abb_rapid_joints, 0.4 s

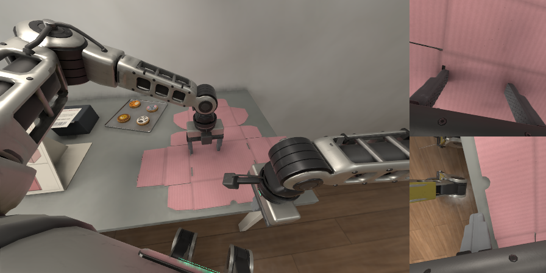R joints 86 32 -100 137 79 -84 -6, 252 -82 38, 0 0 -100, 92 38 0, 0. L joints 99 28 -116 104 93 -67 95, 415 98 15, 0 0 -100, 38 -92 0, 90. Torso joints 327. Base. Head 15 48. Camera 115 20 419, 65 17 -74, 25 -97 0
T_ROB_R: MoveAbsJ [86.5,31.6,-100.3,136.9,78.9,-84.1,-6.2], vmax, fine, tool0;
T_ROB_R: g_MoveTo 0.0;
T_ROB_L: MoveAbsJ [99.3,28.0,-116.4,103.5,93.3,-66.8,95.3], vmax, fine, tool0;
T_ROB_L: g_MoveTo 90.0;
Set_torso [326.9];
Set_base [0.0,0.0,0.0];
Set_head [14.8,47.5];

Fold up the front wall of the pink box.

T_ROB_R: MoveAbsJ [84.6,31.2,-103.4,134.9,75.1,-82.1,-6.9], vmax, fine, tool0;
T_ROB_R: g_MoveTo 0.3;
T_ROB_L: MoveAbsJ [99.0,27.6,-117.9,103.0,93.1,-65.1,95.1], vmax, fine, tool0;
Set_base [-0.2,0.0,0.0];
